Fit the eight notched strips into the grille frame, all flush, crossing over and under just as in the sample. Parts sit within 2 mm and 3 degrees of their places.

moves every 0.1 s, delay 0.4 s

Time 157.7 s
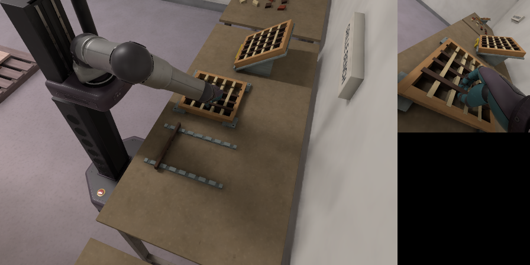C553 R514715454501600508540492591007t515535624i524557625m507558625r491540563l480538555e461602381

R498499500t501505499i499497499m500498499l499500500
Rt500499500i500501500m500501500l501500500
R499498500t500497500i500503500m500503500l501500500
R499496500t500495500i500505500m500505500
R499492500t500488500i501513500m500512500r500500501l500500501
R498485499500501500500t500490500i500511500m500509500r500500502
R495480495500504500500t500494500i500507500l500501504
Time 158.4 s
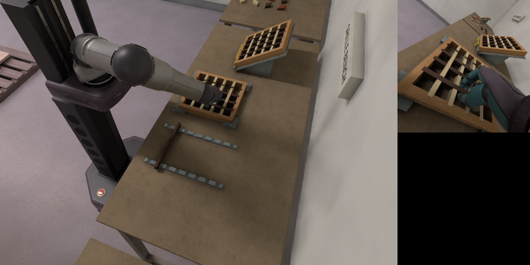C553 R513715454501600508540492591010t515534624i524558626m507559625r490540563l479538555e461602381

R484478481499516500500r500500502
R472480464498529500500
R460484450498541501500
R454489443498547501500l500500501
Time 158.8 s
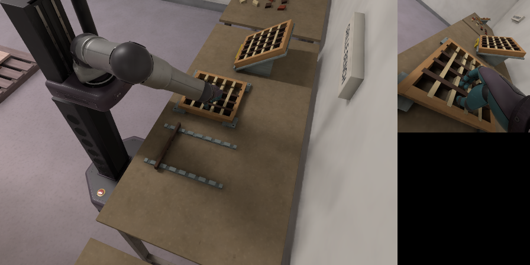C553 R513712454501600508541492591031t515524624i524570626m507570625r491540564l479538556e459599382

R452494440498549502500
R452496439498550502500e431490483
R452499439498550503500e434495487
R453501439498550503500
